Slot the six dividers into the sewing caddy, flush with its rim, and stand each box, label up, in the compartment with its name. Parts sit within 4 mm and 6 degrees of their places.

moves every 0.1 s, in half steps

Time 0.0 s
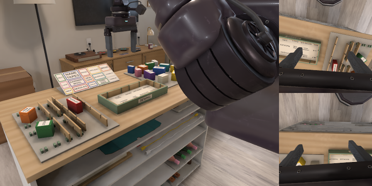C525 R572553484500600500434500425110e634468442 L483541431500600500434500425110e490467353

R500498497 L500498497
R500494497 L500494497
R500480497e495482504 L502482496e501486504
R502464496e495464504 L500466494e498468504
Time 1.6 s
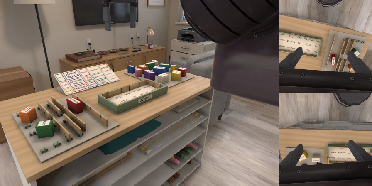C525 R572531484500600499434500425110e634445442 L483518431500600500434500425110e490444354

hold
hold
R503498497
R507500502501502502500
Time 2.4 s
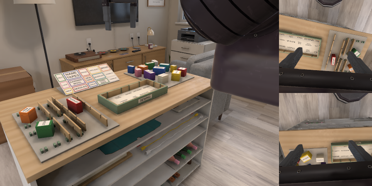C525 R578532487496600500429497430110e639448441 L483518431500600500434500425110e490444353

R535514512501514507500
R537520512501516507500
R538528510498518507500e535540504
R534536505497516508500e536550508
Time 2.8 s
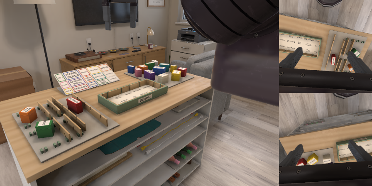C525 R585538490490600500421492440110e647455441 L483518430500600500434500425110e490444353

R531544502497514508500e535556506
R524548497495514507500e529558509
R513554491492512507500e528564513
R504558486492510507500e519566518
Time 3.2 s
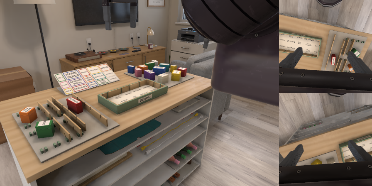C525 R590549489484599496416484448110e655468442 L483518431500600500434500425110e490444353

R494562481494506505500e512566519
R484562479493502504500e506572524
R475558477493498501500e495570531
R466554477494494500500e485564534
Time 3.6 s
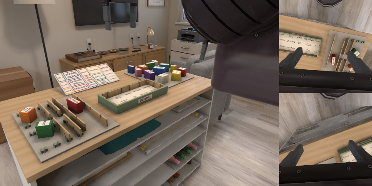C525 R585563485482598491416480450110e657482446 L483518431500600500434500425110e490444353

R462550475496490498500e478554535
R459544475499488498500e472548535
R459538475500488497500e468542533
R460530479503486495500
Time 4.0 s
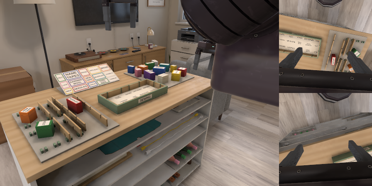C525 R576573481485598488420481443110e652493453 L483518431500600500434500425110e490444353

R464526484505484493500
R465520488505484493500
R471514491506486492500e460512530 Le504502507
R475510496509486492500e463504525
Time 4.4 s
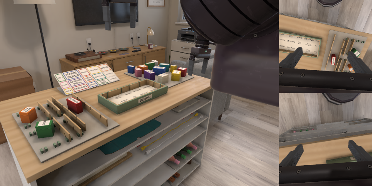C525 R570577479491599491426487434110e644497459 L483518431500600500434500425110e490444353

R477506499511486491500e463498527
R484502500511488491500e467498523
R489500502509490492500e473496518
R491498502506492495500e478496514
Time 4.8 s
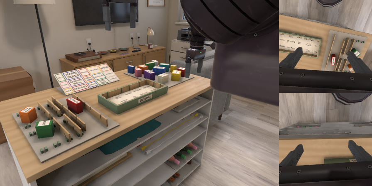C525 R566578480498600497432497426110e637497463 L483518431500600500434500425110e490444353

R494498502505494496500e485494510
R497498500505496496500
hold
hold
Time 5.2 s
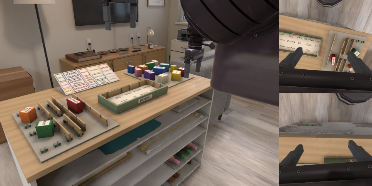C525 R565578480500600500434500425110e635496465 L483518431500600500434500425110e490444353

R500498497
hold
hold
R500496494
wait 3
B503498496
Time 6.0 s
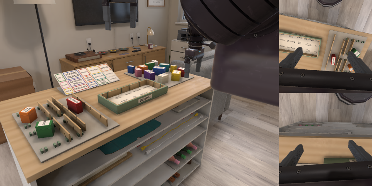C525 R565578480500600500434500425110e635496465 L483518431500600500434500425110e490444353

B510493486
B518487473
B526481460
B533476450
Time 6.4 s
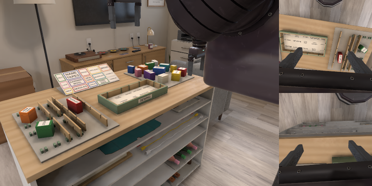C525 R573578488501600500428500430110e642496469 L487518445500600500429500430110e490444369

B539471442
B542468436
B544466433
B544466432
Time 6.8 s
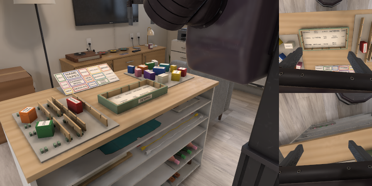C525 R597578510500600499416500445110e661496476 L505518484500600500417500445110e492444408

B542467434
B539470438
B536473445
B530478454
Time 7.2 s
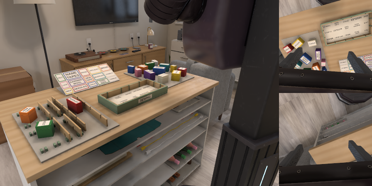C525 R626578525500600499408500462110e681496480 L530518517500600500408500462110e502444444

L496498493 B523483465
B515489477
B507495489
hold
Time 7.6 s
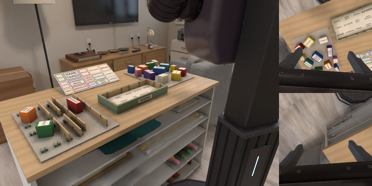C525 R638578529500600499405500469110e689496480 L542518530500600500405499469110e507443458

hold
hold
hold
hold
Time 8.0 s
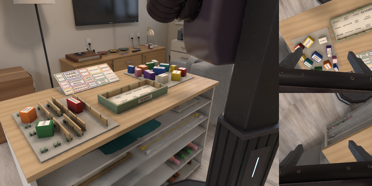C525 R637578528500600500405500469110e689496480 L540518528500600500405500469110e508444458

hold
hold
hold
hold
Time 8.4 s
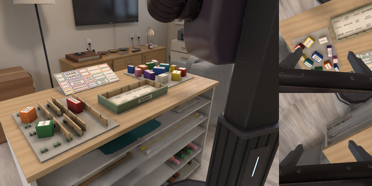C525 R637578529500600499405500469110e689496480 L541518529500600500405500469110e508444459

L496502495500500500460
L493506492500500500460
L483516483500498500460
L469526474500496500500
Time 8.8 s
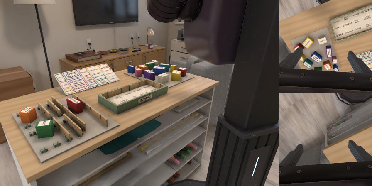C525 R637578529500600499405500469110e689496480 L539520527500600500405500468108e505444458

L450542461500494500460
L435558450502494499460
L426574443502492499460e411526477
L420584440500492500460e415530473
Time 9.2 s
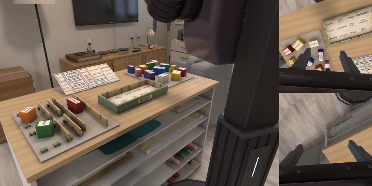C525 R637578529500600499405500469110e689496480 L526533518500600500407500464065e487448454

L419588435500492500460e418536471
L419588435500492500472e420544469
L418588437500490500500e420560469
L418590437500490500500e421570465
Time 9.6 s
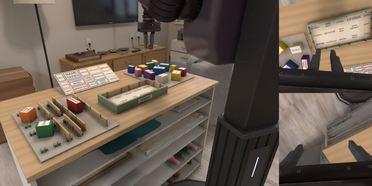C525 R637578529500600500405500469110e689496480 L509552504500600500409500458022e468458446

L418590437500492500500e426576458
L416588438500492500500
L418588437500490500500e444568443
L420586437500490500500e449582439
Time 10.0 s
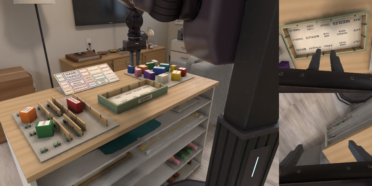C525 R637578529500600499405500469110e689496480 L491572491500600500413500451022e453474434

L418578437500492500500e456574429
L416568438500492500500e467560423
L418552437500492500500e476550418
L419536438501490502500e484544415
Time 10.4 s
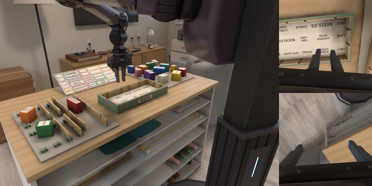C525 R637578529500600499405500469110e689496480 L473588477501600500416501446022e444488416

L419520438501490502500e491538414
L418508437498492501500
L419502438498492501500
L423500440500490500500
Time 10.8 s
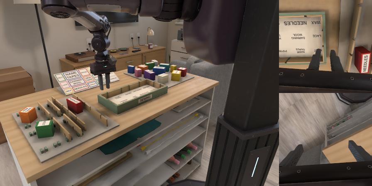C525 R637578529500600500405500469110e689495480 L454591463500600500420500440022e444495396

L427502444500492500500
L434508449500494500500
L450518459501494502500
L465526472
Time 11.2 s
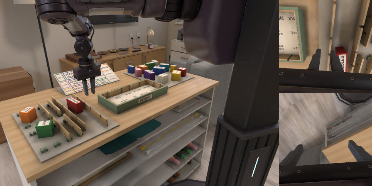C525 R637578529500600500405500469110e689495480 L440593452501600501423501436022e447497384

L481522485498498501500
L492514491
L499506498
hold
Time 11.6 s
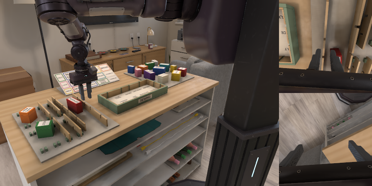C525 R637578529500600499405500469110e689495480 L437597450500600500424500435022e447498384

L502498499
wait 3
L502498499
L503496497
hold
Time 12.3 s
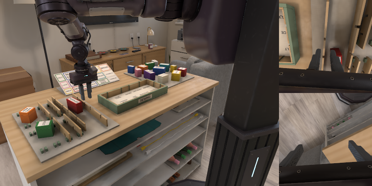C525 R637578529500600500405500469110e689495480 L437597450500600500424500435022e447498384

hold
hold
L501508502
L502518506500498500500
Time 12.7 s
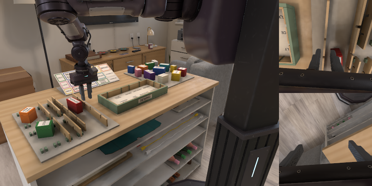C525 R637578529500600500405500469110e689495480 L438598451500600500424500435022e446498384

L501536504
L501550502
L503552500
L502544499503500500478
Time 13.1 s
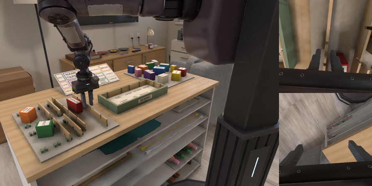C525 R637578529500600500405500469110e689495480 L438609452500600500424500434022e445497390

L500528497
L502510499
hold
hold
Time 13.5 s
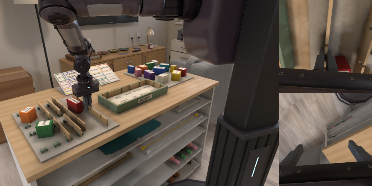C525 R637578529500600500405500469110e689495480 L438611452500600501424501434005e445498391

hold
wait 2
L500490497
L502476499
L507450502500504500500
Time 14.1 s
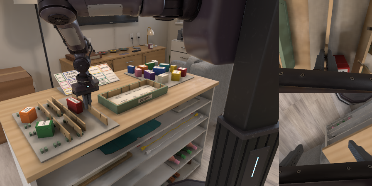C525 R637578529500600500405500469110e689495480 L438609452500600501425501434005e445498390

L512428508500510500500
L523422517500520500500
L536432529498530501500
L552456544498544501500
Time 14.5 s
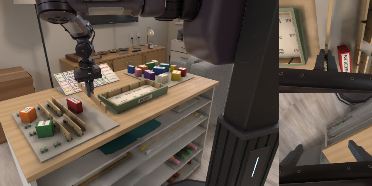C525 R637578529500600500405500469110e689495480 L442594456500600501416500446005e446497387

L566480557499558498500
L575494564499564498500
L579498566500566500500
L579498566503568500500
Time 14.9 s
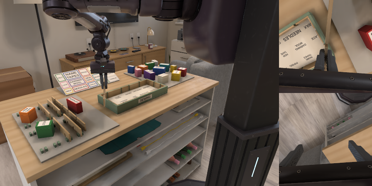C525 R637578529500600499405500469110e689495480 L458591470500600500400500491005e443495403

L579498566503568500500
L579498566502568499500e513486600
L578498565500568500500
L573498561500564500500
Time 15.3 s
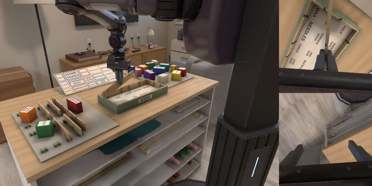C525 R637578529500600500405500469110e689496480 L475591485500600500409500542005e446493423

L566504554502556499500
L551518543502542499500
L535534528500530500500
L519534515502518499500
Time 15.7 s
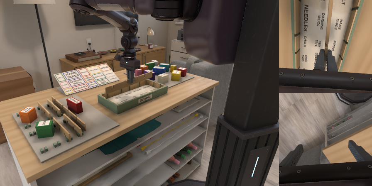C525 R637578529500600500405500469110e689496480 L487595495500600500429500571005e451494438

L508526506503508500500
hold
L499502496500500500500
hold
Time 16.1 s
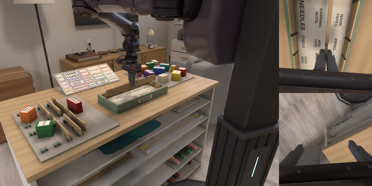C525 R637578529500600500405500469110e689496480 L488599496501600501432500573005e452496440

L499500498
hold
hold
L500502497
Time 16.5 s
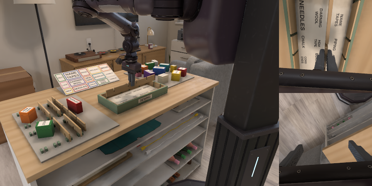C525 R637578529500600499405500469110e689496480 L488599496501600501432500573005e452496440

L500506497500502500500
L497506497
L499504498
L500502497
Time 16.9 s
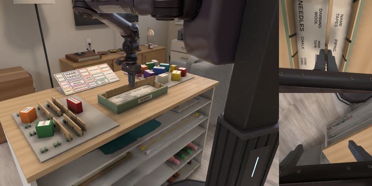C525 R637578529500600499405500469110e689496480 L488601496501600500432500574005e452496441

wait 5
L499500498
hold
hold
hold
hold
L500500497
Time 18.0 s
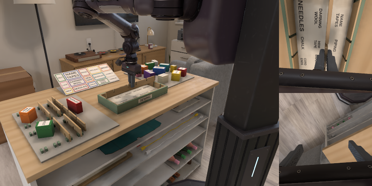C525 R637578529500600500405500469110e689496480 L488601496501600500432500574005e452496441

L500500497498500501500
hold
hold
hold
L497500497
